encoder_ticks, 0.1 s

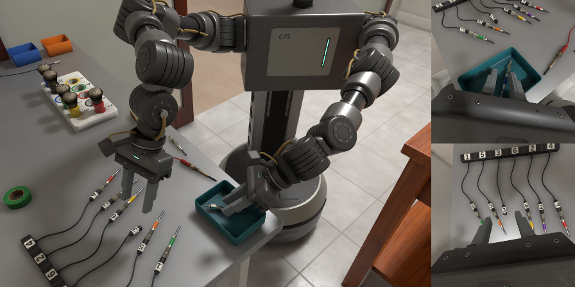R joints 123 36 -124 70 -76 6 157, 674 -460 96, 34 -25 -91, -59 -81 0, 50. L joints 101 -23 -141 33 12 44 -65, 645 -266 33, 4 -75 -66, -99 7 -15, 26. Torso joints 499. Camera 1113 -308 645, -74 2 -67, 3 100 0
3447,2453,640,2843,1182,2121,3830,50,3200,1783,444,2421,2186,2548,1310,26,499

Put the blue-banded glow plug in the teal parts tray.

3447,2453,640,2843,1182,2120,3830,50,3243,1805,484,2476,2159,2522,1282,26,499
